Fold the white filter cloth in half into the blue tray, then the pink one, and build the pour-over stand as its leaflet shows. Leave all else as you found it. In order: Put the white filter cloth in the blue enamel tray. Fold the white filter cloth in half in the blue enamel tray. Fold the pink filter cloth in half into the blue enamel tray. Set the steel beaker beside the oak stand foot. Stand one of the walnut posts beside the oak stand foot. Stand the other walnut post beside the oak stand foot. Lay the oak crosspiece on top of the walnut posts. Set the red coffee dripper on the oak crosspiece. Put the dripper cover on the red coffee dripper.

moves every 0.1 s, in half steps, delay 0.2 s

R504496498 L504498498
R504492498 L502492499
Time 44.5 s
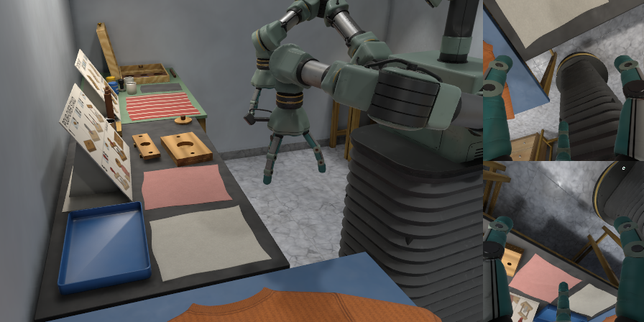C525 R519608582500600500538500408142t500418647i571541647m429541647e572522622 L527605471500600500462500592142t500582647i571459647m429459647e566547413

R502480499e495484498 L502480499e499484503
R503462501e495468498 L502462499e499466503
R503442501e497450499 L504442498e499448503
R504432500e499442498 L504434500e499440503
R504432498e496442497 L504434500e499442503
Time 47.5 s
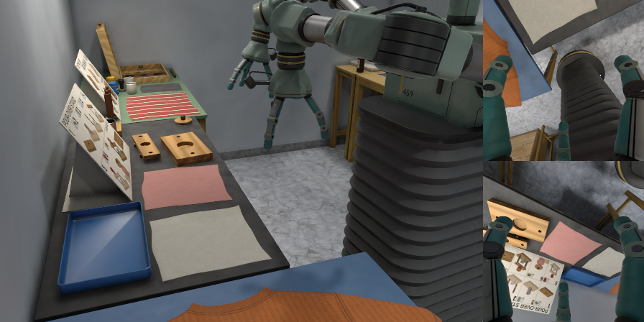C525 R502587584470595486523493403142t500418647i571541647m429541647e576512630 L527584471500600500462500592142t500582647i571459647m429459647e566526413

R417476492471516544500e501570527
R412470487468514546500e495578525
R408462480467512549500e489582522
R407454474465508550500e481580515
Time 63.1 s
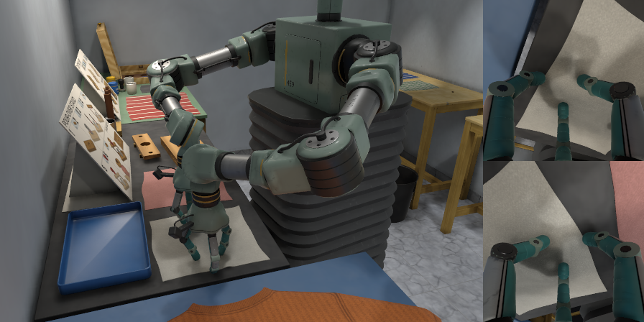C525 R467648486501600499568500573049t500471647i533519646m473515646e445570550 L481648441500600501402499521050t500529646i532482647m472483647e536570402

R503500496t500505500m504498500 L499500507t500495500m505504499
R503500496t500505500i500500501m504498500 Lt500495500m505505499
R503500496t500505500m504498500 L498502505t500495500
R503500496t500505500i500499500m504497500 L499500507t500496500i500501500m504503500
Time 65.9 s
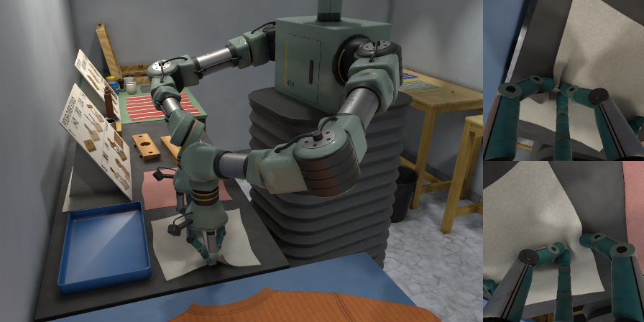C525 R467648483501600498568501574015t500494648i528517647m495505648e445570549 L480648443499600502402499522008t500503645i519489643m492493647e535570403

R504504507t500502498i496497500 Lt500489495i497502499m518513489
Ri496497500
Ri496498500 Lt500489494i497502499m519514488
Ri495498500 Lt500488494i497502499
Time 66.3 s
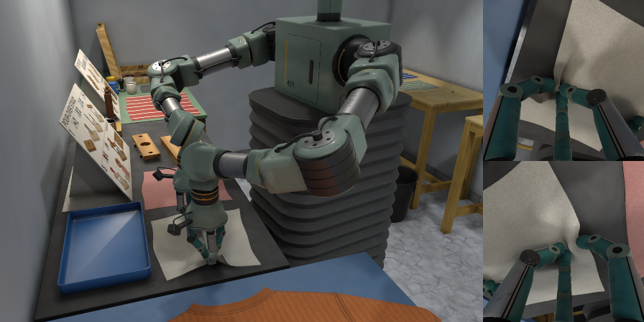C525 R467648483501600498568501574012t500493648i524514647m495505648e445570549 L480648444499600502402499522006t500502646i518490643m492492648e535570403

Ri495498500
Ri495497500 Li497501499
Ri495497500 Lt500487493m520515487
Ri494497500 Li497501499
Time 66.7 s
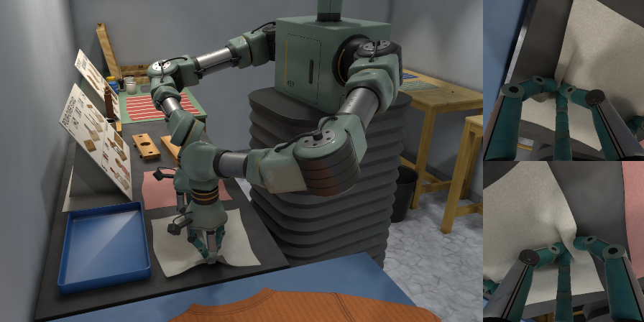C525 R467648483501600498568501574009t500493648i520512647m495505648e445570549 L480648444499600502402499522005t500502646i516491642m493492648e535570403

Rt500505498i496498499m504496498
Rt500509495i490495495m510493493
R503502501t500514492i485492492m516489489 Lm521515486
R499490503t500514492i486492492m517488488 L504494498
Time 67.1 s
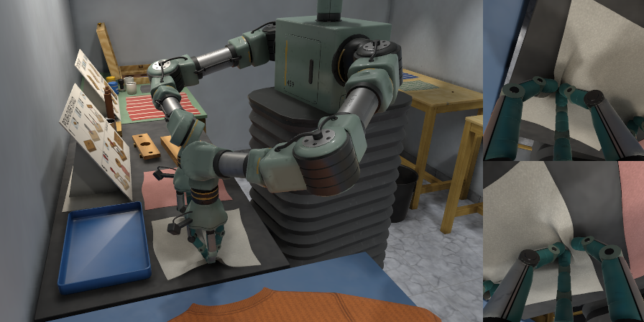C525 R467648484501600498568501573006t500494648i518510647m495505648e445570549 L480648444499600502402499522004t500501646i516492642m493492649e535570403

R499478507i489494494 L505484497i497501499
R497466508 L506472495
R500458509 L504462495t500489494
R501456506 L502456499m517516487
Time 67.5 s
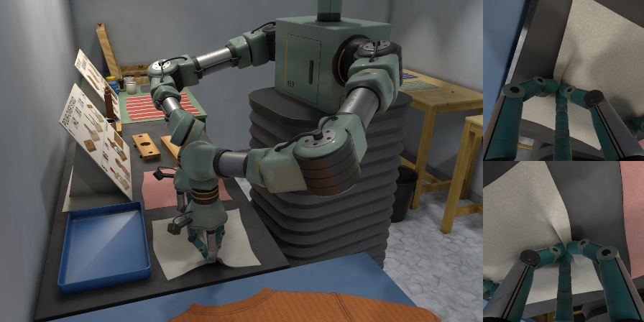C525 R467647484501600498568501574000t500496647i512507644m496505647e444569550 L480647443500600502402499521001t500499645i514492642m496492648e536569402

R503458505 L501458502m518517487
R501466502 L502466504
L502478504i499501500m519518486
Lt500493494m517517486
